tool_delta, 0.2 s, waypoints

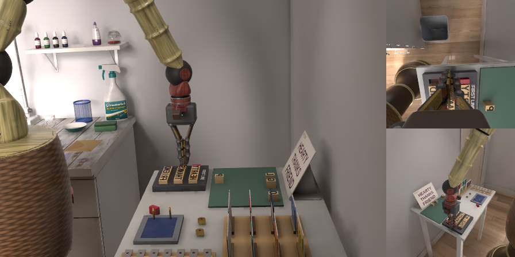R -57 504 1470, 0 100 -1, 100 0 -10, 0. Base. Camera 550, -2 27 96, 100 6 0

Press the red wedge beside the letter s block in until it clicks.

R500500502499501500500 B501501500
